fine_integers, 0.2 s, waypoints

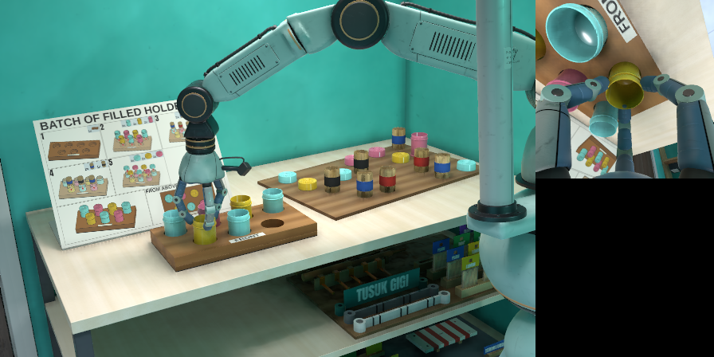R 400 542 81, 4 3 -100, -41 91 1, 41, tips 0 -29 146, 26 15 146, -23 13 146. Base. Camera -816 958 602, 86 -40 -33, -44 -90 -5
39959,54210,8109,-6521,30267,382,4121,0,-2939,14593,2559,1469,14603,-2349,1315,14650,0,0,0

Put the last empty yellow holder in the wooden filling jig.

40036,54379,7607,-6573,30487,40,2616,0,-1913,14237,1230,697,14046,-1014,522,14125,-17,-8,1
